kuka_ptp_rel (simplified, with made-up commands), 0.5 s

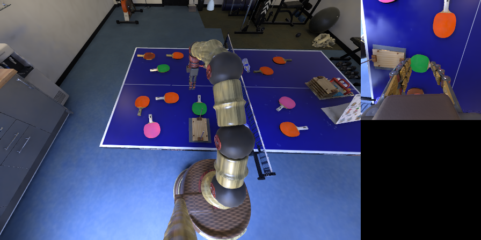R joints -5 36 17 64 2 62 -91, 758 66 344, 0 3 -100, 100 9 0, 56. Torso joints 324. Base. Head -3 60. Camera 48 188 1038, 49 -3 -87, -5 -100 0

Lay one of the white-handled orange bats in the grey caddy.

PTP_REL {A1 -0.09, A2 0.20, A3 -0.06, A4 -0.20, A5 -0.05, A6 0.10, A7 0.11}
SET_base({forward 16.5, left 66.5, turn_left -0.93})
